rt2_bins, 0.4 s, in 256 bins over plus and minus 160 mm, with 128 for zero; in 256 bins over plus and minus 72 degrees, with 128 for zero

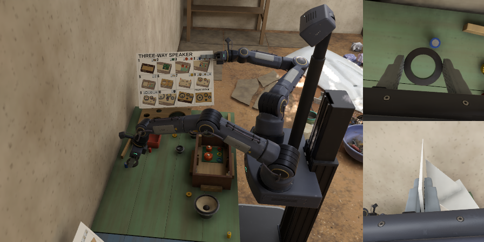R 425 -469 367, 98 17 0, 15 -85 -50, 3. L 730 69 68, 35 1 -94, 2 -100 0, 57. Base. Camera 385 1191 1209, 7 -79 -61, -100 -10 1

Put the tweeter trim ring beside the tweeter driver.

0 128 128 128 128 128 128 255 82 70 134 128 128 125 147 128 128 128
